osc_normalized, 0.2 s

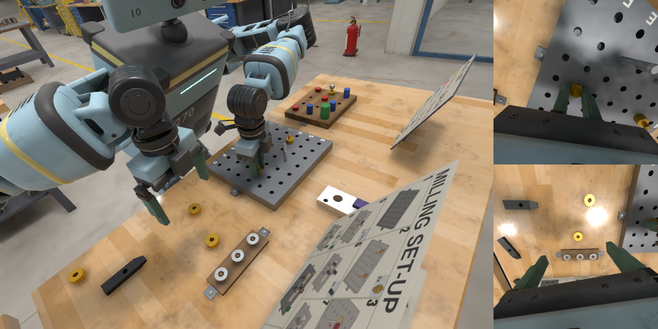R 382 -336 172, 0 0 -100, -1 100 0, 110. L 398 -99 42, -1 1 -100, -7 100 1, 23. Base. Camera 691 -524 508, -46 60 -65, 85 50 -15

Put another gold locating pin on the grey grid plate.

[0.000, 0.000, 0.000, 0.000, 0.000, 0.000, -1.00, 0.000, -0.001, -0.004, -0.003, -0.001, 0.000, 0.35, 0.000, 0.000, 0.000]
